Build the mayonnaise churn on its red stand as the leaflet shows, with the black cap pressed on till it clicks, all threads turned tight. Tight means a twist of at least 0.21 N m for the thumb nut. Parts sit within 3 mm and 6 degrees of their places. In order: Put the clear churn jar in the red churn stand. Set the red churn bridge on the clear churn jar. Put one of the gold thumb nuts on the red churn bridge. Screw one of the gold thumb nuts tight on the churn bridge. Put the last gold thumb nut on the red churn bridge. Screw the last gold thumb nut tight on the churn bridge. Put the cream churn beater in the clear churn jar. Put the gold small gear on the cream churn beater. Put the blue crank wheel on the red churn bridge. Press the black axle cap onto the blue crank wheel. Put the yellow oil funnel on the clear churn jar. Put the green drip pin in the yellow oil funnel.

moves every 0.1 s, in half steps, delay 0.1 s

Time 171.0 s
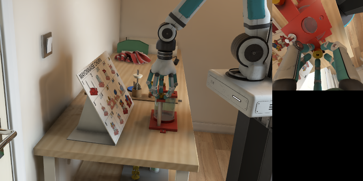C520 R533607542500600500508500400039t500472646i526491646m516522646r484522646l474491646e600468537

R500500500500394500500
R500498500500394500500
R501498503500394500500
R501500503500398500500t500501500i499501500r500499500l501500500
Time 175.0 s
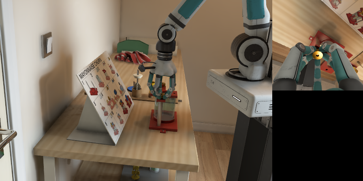C520 R533608542500600500565500576024t500480645i519494646m512516645r488516646l481493645e599468537

R500496500500606500500
R500496500500598500500t500508496i488503494m495492496r506489494l511504495
R500496500500562500500t500503499i496501498m498497499r502496498l504501498
R499494502500524500500t500499500i501500500m500501500r499500500l499500500
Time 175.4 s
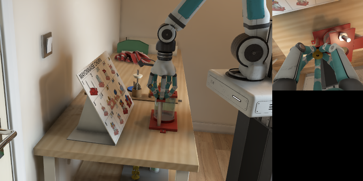C520 R533608542500600500598500520025t500480646i520494646m513516645r488517646l481494646e599468537

Rr499500500
R502496501500492500500t500499499m500500499r500500499
R502498501500456500500i501500499m500500499r500500499l499499499
R502498501500416500500t500497500i503499499m501502499r499502499l497499499
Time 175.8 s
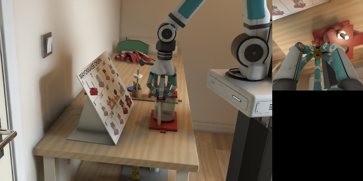C520 R533607542500600500595500531029t500478645i522494646m513518645r487518646l479493646e599468537

R502498501500398500500i503498500m502502500r498503500l496499500
R502500501500394500500i502499500m502502500r499502500l498499500
R501500503500394500500t500498501i502499501r499502501l498499501
R501500503500394500500t500498501m501502501r499502501l498500501
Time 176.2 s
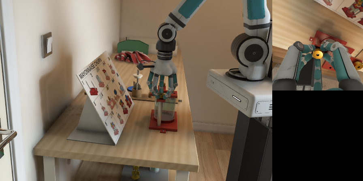C520 R533607542500600500547500588034t500475646i524492646m515520645r485520646l476492645e599468537

R501498503500394500500t500498501i502499501l498500501
R502498501500394500500t500498500
R502500501500394500500
R500500500498394499500t500499500
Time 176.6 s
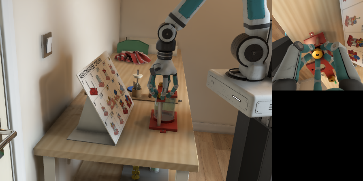C520 R533607542500600501470499596038t500473646i526492646m516521646r484522646l475492646e600468537

R500500500498394499500
R501498503500394500500
R501498503500394500500
R502498501500394500500
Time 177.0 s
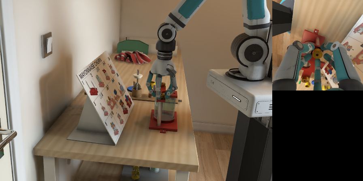C520 R533607542500600500411500546038t500472646i526491646m516521646r484522646l475492646e599468537

R502500501500394500500
R502500501500392500500
R499500502500392500500
R499498502500394500500
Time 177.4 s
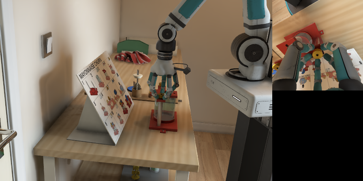C520 R533607542500600500405500469038t500472646i526491647m516521646r484522646l475492646e599468537

R502498501500394500500
R502498501500394500500
R502500501500394500500
R501500503500394500500
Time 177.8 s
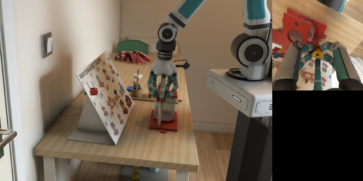C520 R533607542500600500454500411038t500472646i526491647m516521646r484522646l475492646e600468537

R501500503500394500500
R500498500500394500500
R500498500500394500500
R502498501500394500500
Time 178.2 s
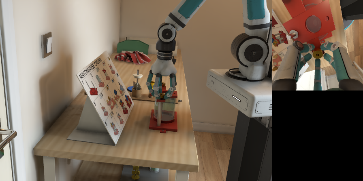C520 R533607541500600500531500405038t500472646i526491647m516521646r484522646l475492646e599468537

R501500503500394500500
R501500503500394500500
R502500501500394500500m500501500
R502500501500420500500t500503500i497501500m498498500r502497500l503501500
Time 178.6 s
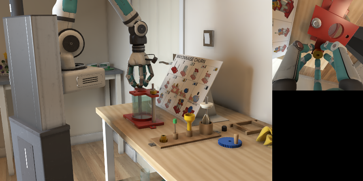C513 R507570599500600500400500498038t500472646i526491647m516521646r484522646l475492646e446430571

R499502498500464500500t500507500i493502500m496495500r504494500l506502500
R501502497500492500500t500510500i490503500m495492500r506492500l509503500
Rt500505500i495502500m496495500r503496500l504501500
Rt500501500i499501499m499500500r501499499l501500500
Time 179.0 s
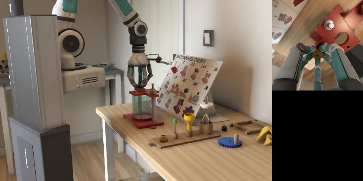C513 R507570599500600500402500482026t500479647i520493647m513517647r488518648l480493647e446431571

Rt500505497i492503495m496494496r505492495l507502496
Rt500510494i485505491m492489492r509487491l514505492
Rt500513493i481506490m490485490r512483489l518506490
R500498500502510499500l517506490
R500498500502548499500r511484490
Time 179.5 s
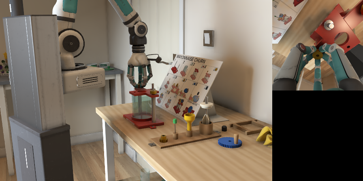C513 R507570599500600500402500483024t500480646i519494646m512516646r489517646l481494646e446431571

R501498497500586500500r510484490
R502498499500604500500i482505490m489487491
R500498500500606500500
R499498498500606500500
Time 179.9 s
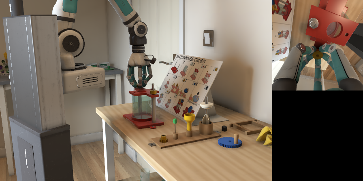C513 R507570599500600500410500543024t500480646i519494646m512516646r489517646l481494646e446431571

R500498500500606500500
R500498500500606500500
R499498498502606499500
R501498497502608499500
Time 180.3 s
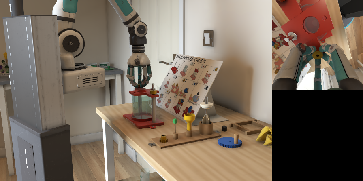C513 R507570599500600500457500590024t500480646i519494646m512516646r489517646l481494646e446431571

R500498500500608500500
R500498500501606502500
R502498499500606500500r509484490
R502498499500606500500
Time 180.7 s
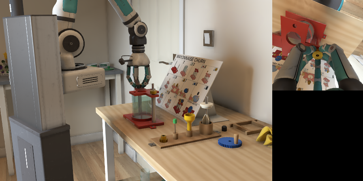C513 R507570599500600500543500590024t500480646i519494646m512516646r489517646l481494646e446431571

R500498500500606500500
R499498498502606499500
R499498498500606500500
R500498500500608500500
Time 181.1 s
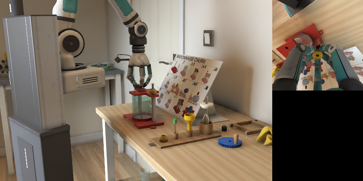C513 R507571599500600500594500533024t500480646i519494646m512516646r489516646l481494646e446431571

R502498499500608500500
R501496497500606500500
R499498498500606500500
R500498500500606500500
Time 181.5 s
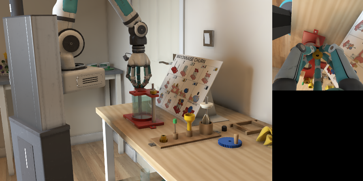C513 R507571599500600500594500465024t500480646i519494646m511516646r488516646l481493646e447431571

R499496498500606500500
R499496498500606500500
R500498500500606500500
R500496500500608500500
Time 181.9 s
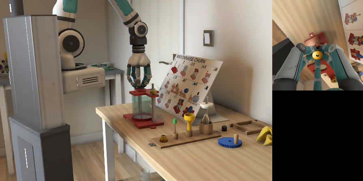C513 R507571599500600500533500405024t500480646i519494646m511516646r488516646l481494646e447431571

R499496498499608498500
R500498500499606498500
R500496500500606500500
R500496500502606499500t500511494i484504491m491488492r508485491l515506492
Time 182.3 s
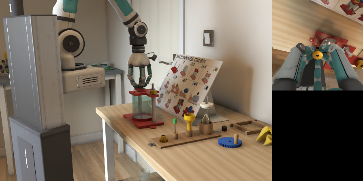C513 R507571599500600500456500410024t500480646i519494646m511516646r489517646l481494646e447431571

R500496500502576499500t500505498i493502497m496494497r504493497l507503497
R500494500500532500500t500499500i500500501m499500500r500500501l500499500
Ri501500500m500501500r500501500
Rr500500499l499500499
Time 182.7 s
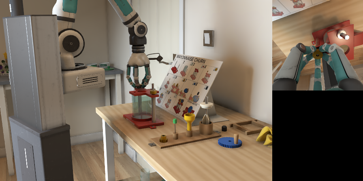C513 R507570599500600500422500438026t500479647i520493647m512517646r488518647l480494647e446431571

R501498497500468500500t500499500i500500499m500500499r499500499
R501498497500426500500t500498500i501499499m500501499r499501499l498500500
R499498498500402500500t500495500i505498499m503504499r497504499l495498500
R499500498500394500500t500495500i505498500m504505500l494498500
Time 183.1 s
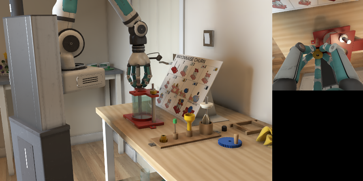C513 R507570599500600500448500415030t500477646i521493646m513519646r487519647l478493646e446430571

R499500498500394500500m503503500l496499500
R499500498500394500500m501501501
R499498498500394500500
R501498497500394500500
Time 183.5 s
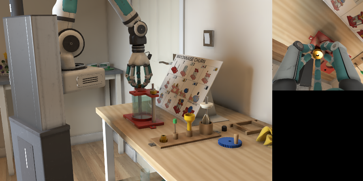C513 R507570599500600500514500401039t500473646i526492646m516523646r484522646l474491646e446430571

R501498497500394500500
R501500497500394500500
R499500498500394500500
R500500500500394500500
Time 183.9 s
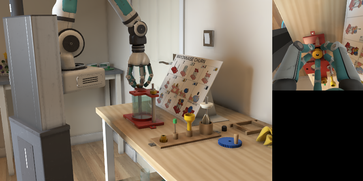C513 R507570599501600500580500440039t500473646i526492646m516522647r484522646l474492646e446430571

R500498500500392500500
R501498497500392500500
R501498497500394500500
R499500498500394500500
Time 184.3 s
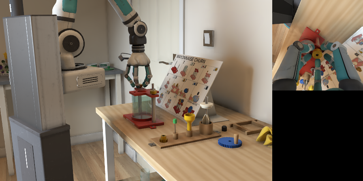C513 R507570599500600500597499525039t500473646i526492646m516522647r484522646l474492646e446430571

R500500500498394501500
R499500498498394501500
R501498497500394500500
R501498497500394500500
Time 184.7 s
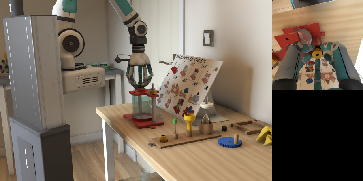C513 R507570599500600500559500581039t500473646i526492646m516522647r484522646l474492646e446431571

R499498498500394500500
R499500498500394500500
R499500498500394500500
R500500500500394500500
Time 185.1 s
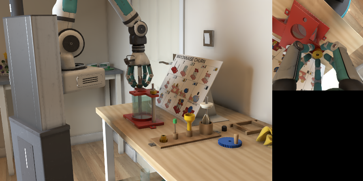C513 R507570599500600500475500597039t500473646i526492646m516522647r484522646l474492646e446430571

R500498500500394500500
R501498497500394500500
R501498497500394500500
R501500497500394500500
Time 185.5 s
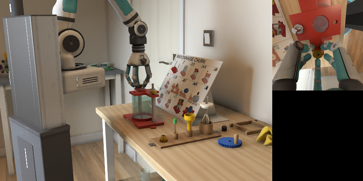C513 R507570599500600500419500559039t500473646i526492646m516522647r484522646l474492646e446430571

R499500498500394500500
R499500498500410500500t500503500i498501500m499498500r501498501l501500501
R499500498502450499500t500506500i494502500m496495500r503496501l505502501
Rt500509500i491503500m495492500r505493500l508503500
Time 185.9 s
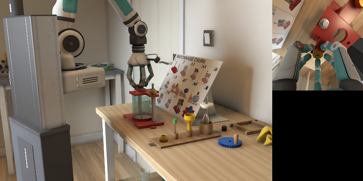C513 R507570599500600500401500484037t500474647i525492647m515521647r485522647l474492647e446430571

R501500497500498500500t500505500i495502500m497496500r503495500l510503500
Rt500499500m497495500r503495500l506502500
R500500500t500503498i496501498m498496498r502496498l503501498
Rt500508496i489503495m494490494r506491494l509503494
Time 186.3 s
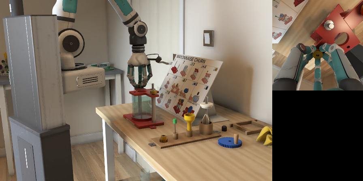C513 R507570599500600500402500481027t500479647i521494647m512518648r487518648l480494648e446430571

Rt500514493i481506489m489485489r510485489l517506489
Rt500519490i474508483m484479483r515480484l524508484
R502498499500516500500r514480485
R502498499500556500500i475507484m485479484
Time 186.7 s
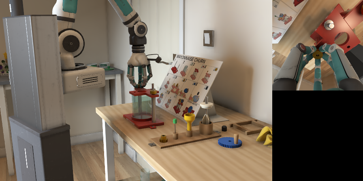C513 R507570599500600500401500483023t500481646i519494646m511516646r489517646l482494646e446431571

R499498498500590500500
R499498498502604499500r513479485
R500498500500606500500
R500498500501606502500
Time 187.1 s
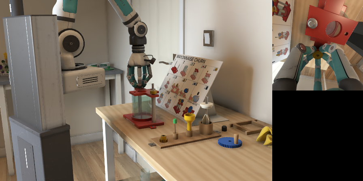C513 R507570599501600500411500546023t500481646i519495646m512516646r489516646l482494646e446431571

R502498499500606500500
R499498498500606500500
R500498500500606500500
R502498499500606500500
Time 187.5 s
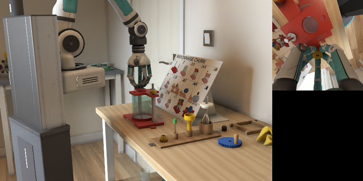C513 R507571599500600500469500595023t500481646i519494646m512516646r489516646l482494646e446431571

R500498500502606499500
R499498498502606499500
R501498497500606500500
R500498500500606500500i475506484l523509485
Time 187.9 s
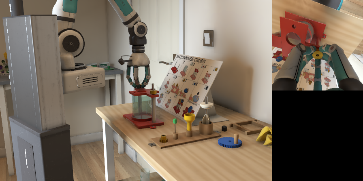C513 R507571599500600500545500589023t500481646i519494646m512516646r489516646l482494646e446431571

R500498500500606500500
R500496500502598499500
R500496500502584499500
R500498500500570500500
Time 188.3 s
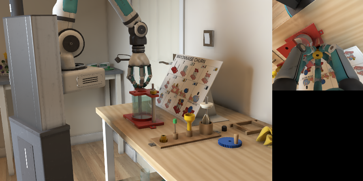C513 R507571599500600500594500535023t500480646i519493646m512515646r490517646l481495646e446431571

R500498500500558500500
R500496500500550500500i476508485r510478486l523505486
R500496500502546499500i477510485m482482484r509477485l524503485
R501496497502542499500i479512486m481484485r509476485l525500485
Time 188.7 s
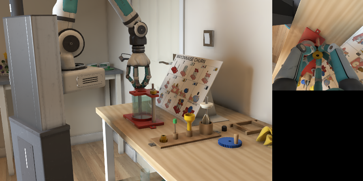C513 R507571599500600500600500498023t500480646i517490646m514513646r491518646l480498646e447431571

R501496497500536500500i480514486m479486485r508476485l526498485
R499496498500532500500t501518489i481516486l526496485
R499496498500530500500m477487485r507475485l527495485
R501496497500530500500i481517486l527494485
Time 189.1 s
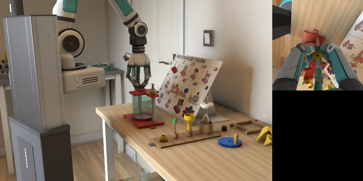C513 R507571599500600500595500469023t500481646i516490646m515512646r492518646l480499646e446431571

R501496497500530500500i481518486m476488485r506474485l527493485
R499496498502528499500t501518490i482519486l528492485
R499496498502524499500t501518490m475489485l528491485
R501496497500518500500
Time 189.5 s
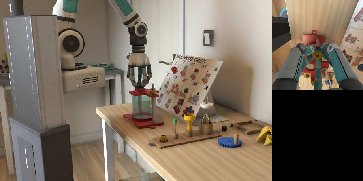C513 R507571599500600500588500453023t500481646i516490646m515512646r490517646l480498646e446431571

Rt501518490i481519486m474489485r506475485l528492484
hold
Rt501519489i482519485m473490484l529492483
Rt501518490i481516486m475489485r509477486l528494484
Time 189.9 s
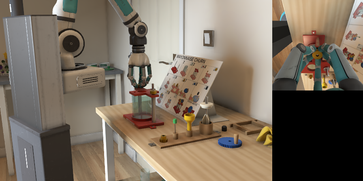C513 R507571599500600500585500447023t500480646i517492646m514513646r489516646l480496646e446431571

R499496498t500509496i490507494m489493494r504489494l513500494
Rt500499500i500499500m501499500r501500500l500501500
Rm501500500r500501500l499500500
Ri501500500m500501500
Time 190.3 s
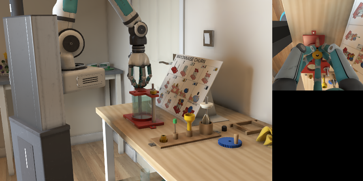C513 R507570599500600500585500447025t500480647i518492646m515513646r489517646l479497647e446431571

Rt500500499r499500499
Rt500499499i501500499m500502499r499500499l500498499
Rt500495499i505499499m502505499r496503499l496497499
Rt500494500i508499499m502508499r495504500l495495499
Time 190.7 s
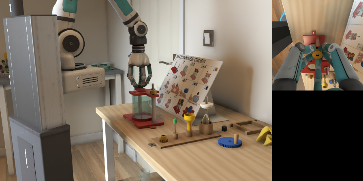C513 R507570599500600500584500446030t500477646i520491646m517515646r487519646l477495646e446430571

Ri506500500m500507500r497503500l496497500
Rt500498501i503501501m499504501r499502501l498498501
hold
R501486497
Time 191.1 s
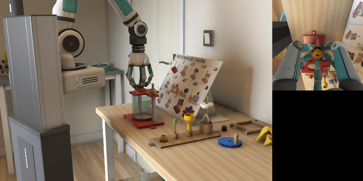C513 R507570599500600500584500446039t500472647i526491646m517522646r484522646l473492646e446430571

R501468497t500501500
R507450489501496497500r500499500l501500500
R519440477501490495500t500505498i494502497m496495497r504494497l507502497
R535444457504484491500t500502500i498501500m499499500r501498500l502500500
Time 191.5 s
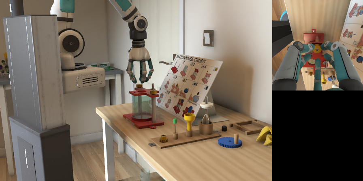C513 R509561597502600501586498449036t500474646i525492646m516521646r485521646l475492646e438430567

R553460437503482486500t500503499i497501499m498498499r502497499l504501499
R565478425500476484500t500507497i491503496m494493496r505493496l509503496
R570490422496470482500t500499500i501500500m500501500r499500500l500501500
R570498422492464479500i503499502m501502502r498502502l497499502
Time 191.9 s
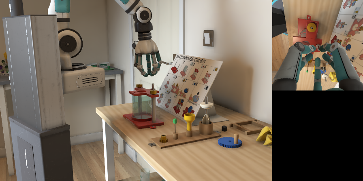C513 R521555582513599503593489465025t500479644i519494644m512516644r489516644l481494644e435430566

R567502422489460478500t500496502m503504503r497504503
R567504422485458476500
R568506423481454477500
R570504422478454479500
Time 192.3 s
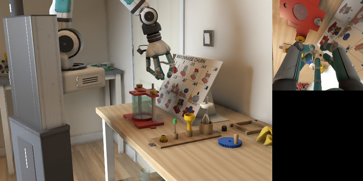C513 R534555568527596501596474492033t500475646i524492647m514520646r486520646l477492647e439430566

R570504422476456480500
R568504423474458481500
R568502423473460483500
R566498424474466485500
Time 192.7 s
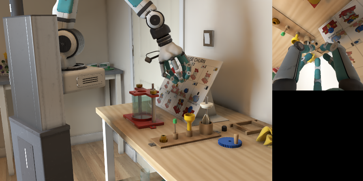C513 R551556549542591495587462532033t500475646i524492647m514520646r486520646l476492647e450431563

R564498428477474489500
R552496443481482493500
R538496458487490494500
R520496476492494495500
